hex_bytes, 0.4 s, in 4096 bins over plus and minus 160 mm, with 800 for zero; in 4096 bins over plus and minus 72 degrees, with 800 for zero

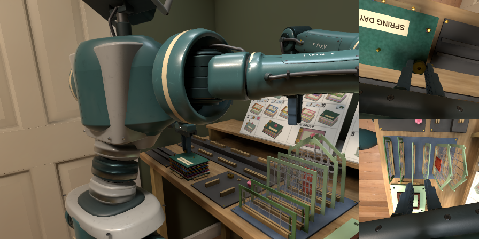R 301 149 615, 0 100 0, 70 0 71, 22. L 7 340 988, 0 100 0, -50 0 87, 23. Base. Camera 409, -2 20 98, 100 7 0

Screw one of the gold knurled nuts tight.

800800800800800800CDA80080080080080353DA6D800800800
